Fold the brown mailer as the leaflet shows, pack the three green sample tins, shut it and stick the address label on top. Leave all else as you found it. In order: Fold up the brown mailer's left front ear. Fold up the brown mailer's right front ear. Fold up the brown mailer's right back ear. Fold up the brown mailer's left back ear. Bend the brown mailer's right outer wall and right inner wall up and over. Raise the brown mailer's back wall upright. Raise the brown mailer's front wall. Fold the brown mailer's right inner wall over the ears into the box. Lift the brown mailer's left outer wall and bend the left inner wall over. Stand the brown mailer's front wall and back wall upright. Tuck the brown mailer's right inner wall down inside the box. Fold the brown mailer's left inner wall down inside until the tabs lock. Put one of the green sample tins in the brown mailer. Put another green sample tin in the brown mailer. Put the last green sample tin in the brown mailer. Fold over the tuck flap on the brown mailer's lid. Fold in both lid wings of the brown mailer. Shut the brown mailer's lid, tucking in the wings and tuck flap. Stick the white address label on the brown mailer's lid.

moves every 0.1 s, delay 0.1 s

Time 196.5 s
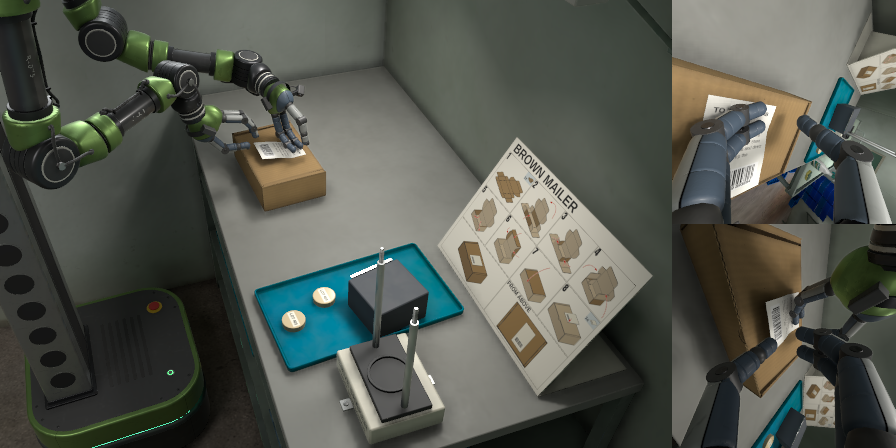C540 R446713580575558531553419524020t500484647i512521647m488521646e366666496 L478719587546574450549433445035t500523645i512471648m488471648e363662614

Li500474500m500478501
Li500475500m500480501
Li500477501m500482501
Li500478501m500483501
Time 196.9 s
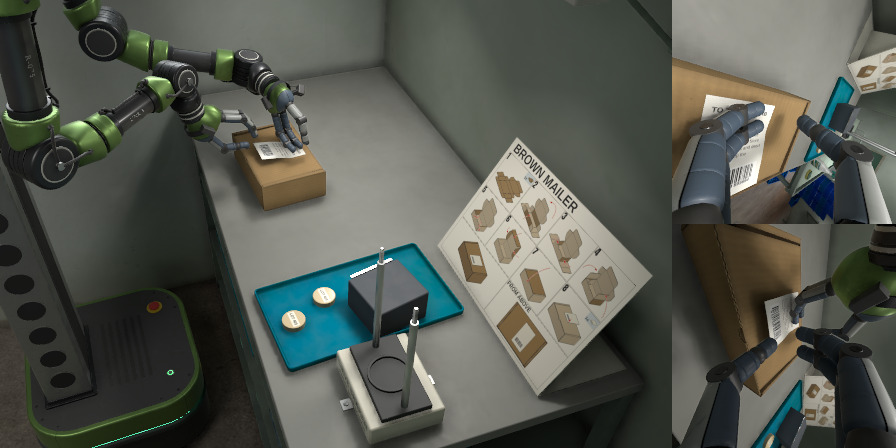C540 R446713580575558531553419524020t500484647i512521647m488521646e366666496 L478719587545574450549433445036t500523645i512471648m488470648e363662614

R499500500 L495512500i500480501m500485501
Li500481501m500486501
Li500482501m500487501
Li500483502m500488502
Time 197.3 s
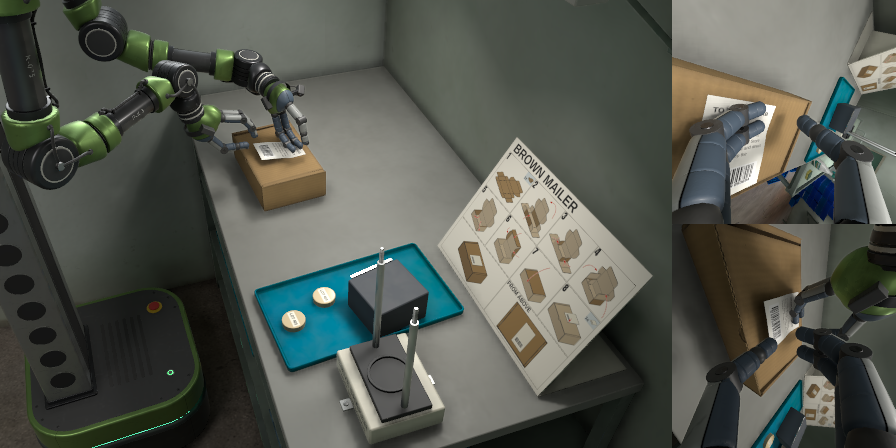C540 R446713580575558531553419524020t500484647i512521647m488521646e366666496 L478719587545574450549433445034t500523645i512472648m488471648e363662614

Li500484502m500489502
Li500484502m500490502
Li500485502m500491502
R502501496 L496507499i500485502m500491502
